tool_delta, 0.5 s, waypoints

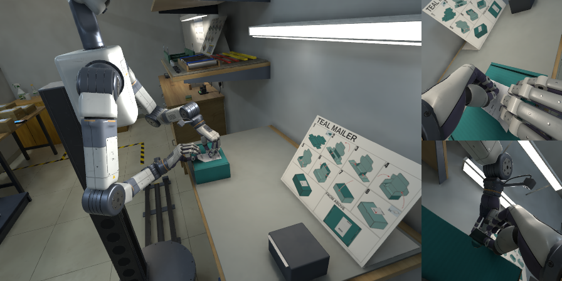R -123 521 917, 93 30 21, 28 -95 12, 17, tips 15 29 124, 21 61 126, 4 61 125, -13 62 122, -27 64 109. L -62 537 921, -6 99 -9, -89 -1 45, 0, tips 15 -45 123, 23 -50 125, 5 -48 124, -12 -51 121, -27 -53 110. Base. Camera 1540, -5 45 89, 99 11 0

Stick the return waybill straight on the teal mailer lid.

R500494496500500500505t500495502i500501500m500500500r500500500l500500500 L499501513499500500500t501498498i498502499m499498501r500499500l500500500 B500500500
